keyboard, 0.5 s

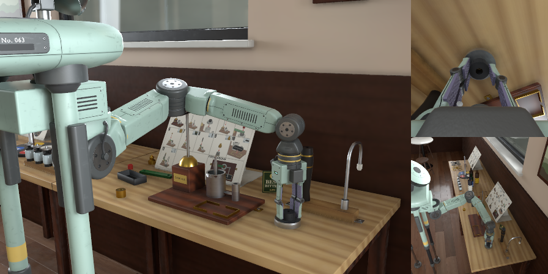R 228 482 1122, 0 100 0, -93 0 -37, 38. Base. Camera 522, 0 23 97, 100 2 0

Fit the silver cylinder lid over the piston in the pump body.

> a12 r28 w12 q2 x10
